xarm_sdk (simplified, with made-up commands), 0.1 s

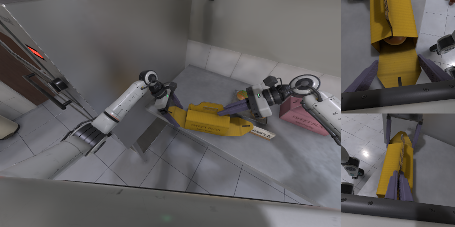R 480 -197 111, 10 70 -70, 99 -13 0, 5. L 506 -8 24, -7 -53 -85, -99 13 0, 111. Base. Camera 143 6 524, 60 5 -80, 8 -100 0
right.set_servo_cartesian([480.0, -197.0, 110.8, 179.6, -45.2, 82.6])
right.set_gripper_position(32)
left.set_servo_cartesian([506.0, -8.2, 23.7, -180.0, -32.1, -97.7])
left.set_gripper_position(738)
base.move(0.0, 0.0, 0.0)

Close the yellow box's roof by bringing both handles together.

right.set_servo_cartesian([479.0, -197.1, 91.8, 180.3, -45.1, 82.1])
right.set_gripper_position(0)
left.set_servo_cartesian([506.3, -8.1, 23.6, -180.0, -32.1, -97.8])
left.set_gripper_position(718)
